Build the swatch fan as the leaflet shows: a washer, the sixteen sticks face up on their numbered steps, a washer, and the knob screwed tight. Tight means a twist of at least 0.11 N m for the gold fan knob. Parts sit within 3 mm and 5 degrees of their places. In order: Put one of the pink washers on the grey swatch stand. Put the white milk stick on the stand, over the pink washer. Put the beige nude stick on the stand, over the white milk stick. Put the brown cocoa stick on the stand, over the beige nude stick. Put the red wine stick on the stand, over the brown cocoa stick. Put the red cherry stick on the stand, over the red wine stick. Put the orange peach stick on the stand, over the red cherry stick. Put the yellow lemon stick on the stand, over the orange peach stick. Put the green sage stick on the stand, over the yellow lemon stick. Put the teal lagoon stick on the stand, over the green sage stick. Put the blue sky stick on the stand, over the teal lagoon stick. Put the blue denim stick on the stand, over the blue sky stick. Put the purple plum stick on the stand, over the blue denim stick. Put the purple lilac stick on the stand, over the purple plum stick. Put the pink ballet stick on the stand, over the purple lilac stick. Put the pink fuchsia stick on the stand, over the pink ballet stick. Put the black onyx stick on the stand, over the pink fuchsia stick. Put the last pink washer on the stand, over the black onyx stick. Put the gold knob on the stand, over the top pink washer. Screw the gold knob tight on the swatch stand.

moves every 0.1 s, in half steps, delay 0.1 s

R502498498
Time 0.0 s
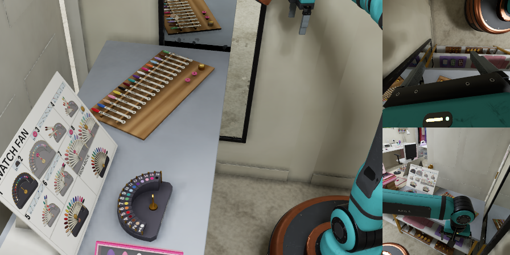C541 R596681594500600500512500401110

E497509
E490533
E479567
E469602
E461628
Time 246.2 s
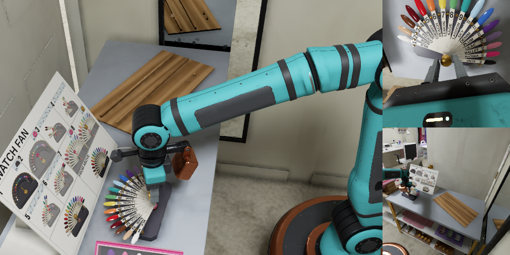C541 R482724441500600500476500597033

R502498500500452500500
R502498501500412500500
R500498500500380500500
R500498500500370500500
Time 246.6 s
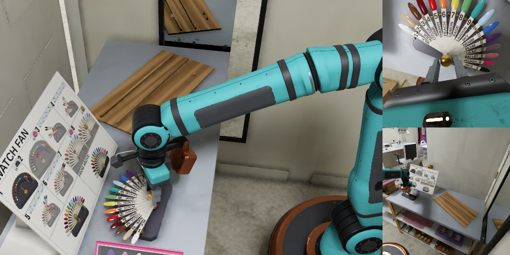C541 R482724441500600500447500585033

R501498498500368500500
R503498500500368500500
R503498501500366500500
R503498501501366502500
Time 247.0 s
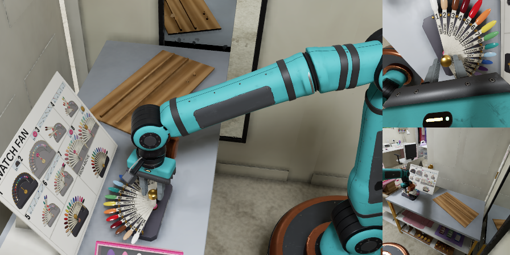C541 R482724441500600500403500524033

R502498500500366502500
R502496500500374502500
R502496500500398500500
R502498501500428500500
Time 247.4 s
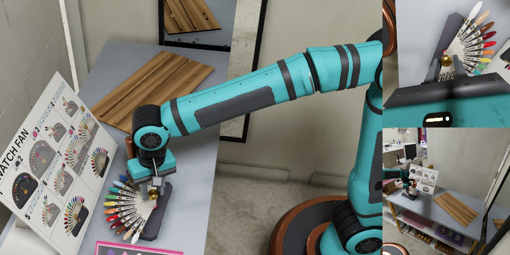C541 R482724441500600500414500450033

R503498499500462500500
R501498498500484500467
hold
hold
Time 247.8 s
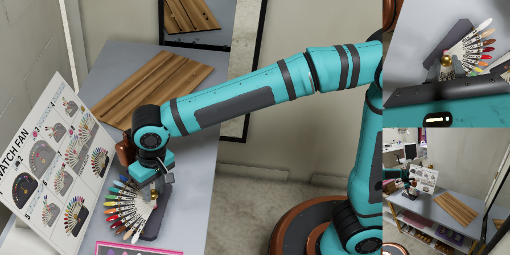C541 R482724441500600500428500430025

hold
R501498501500510500500
R501498501500548500500
R501498501500590500500
R502498501500620500500
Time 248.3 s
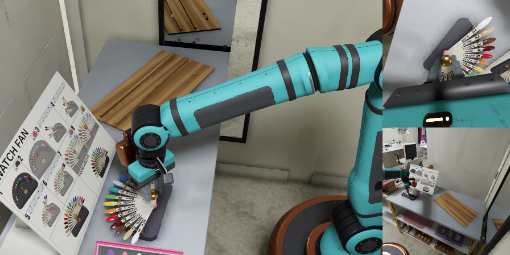C541 R482724441500600500419500441025

R502498501500630500500
R500498500500632500500
R500498500500632500500
R500498500500632500500
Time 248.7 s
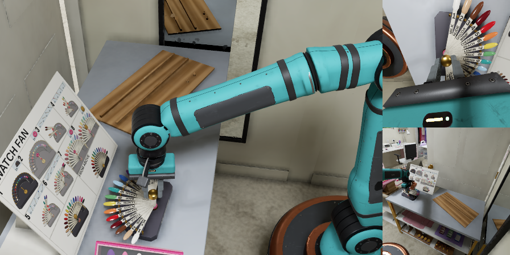C541 R482724441500600500400500503025

R500498500500632500500
R500498500500634500500
R500498500500626500500
R500498500500602500500
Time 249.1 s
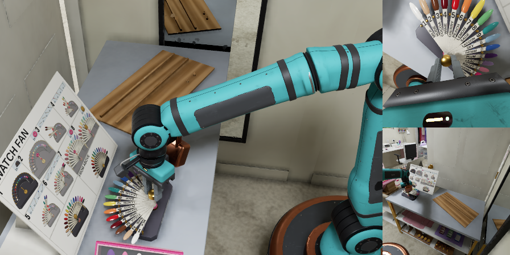C541 R482724441500600500438500579025

R500498500500572500500
R500498500500540500500
hold
hold
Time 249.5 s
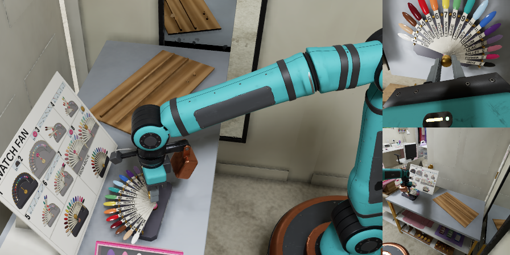C541 R482724441500600500474500597025

hold
R502498501500502500515
hold
hold
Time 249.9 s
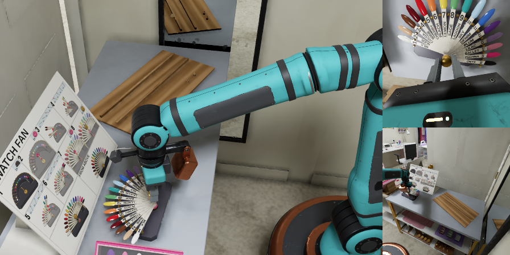C541 R482724441500600500475500597040

hold
hold
R502490500
R502480500500500502520
R502456500
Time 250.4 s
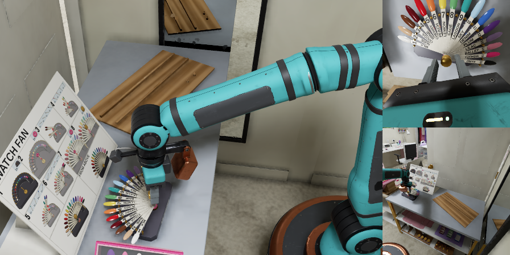C541 R482724441500600500476500597040

R502430500
R502410500
R502400500
R502412500
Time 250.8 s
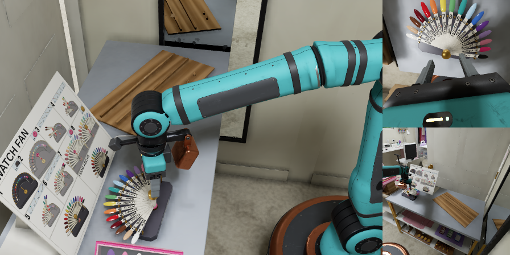C541 R482713441499600500476500597060

R502434500
R502462500
R502480499
hold
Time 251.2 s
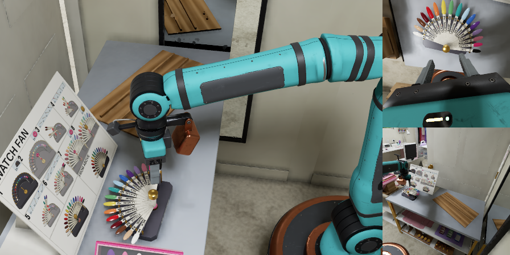C541 R482702442500600500476500597060

hold
R502498500
hold
hold
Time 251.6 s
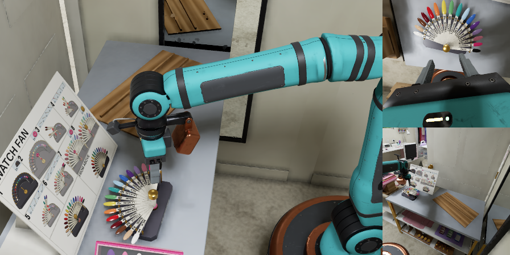C541 R482702441500600500476500597060

hold
hold
hold
hold
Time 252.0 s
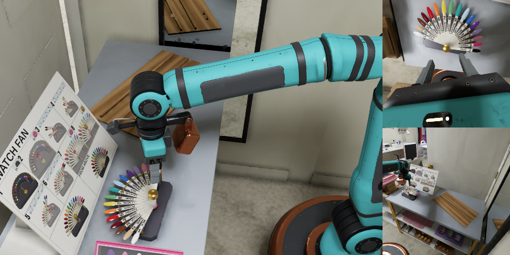C541 R482702441500600500476500597060

done
